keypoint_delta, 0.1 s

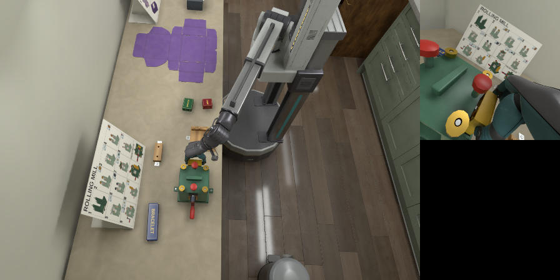R 2 1235 533, 5 99 -16, -100 6 3, 35, tips 16 6 123, 15 80 123, 7 33 70, -8 29 64, -17 31 56. Base. Camera 1370, 6 88 47, 100 -6 0

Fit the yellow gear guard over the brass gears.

R500506500487501502517500501t500518498i501483499m500500500r500500499l501500500 B500500500
